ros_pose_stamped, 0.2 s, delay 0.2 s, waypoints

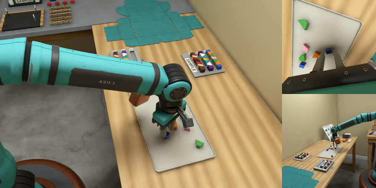R 585 -228 48, 0 0 -100, -99 -15 0, 29. Camera 215 -580 758, 41 55 -73, 80 -60 0
pose: {position: {x: 0.5849, y: -0.2278, z: 0.0477}, orientation: {x: 0.759, y: -0.651, z: -0.002, w: 0.001}}
gripper: {position: 0.0290}

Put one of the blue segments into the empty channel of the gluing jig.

pose: {position: {x: 0.5854, y: -0.2254, z: 0.0474}, orientation: {x: 0.759, y: -0.651, z: -0.002, w: 0.001}}
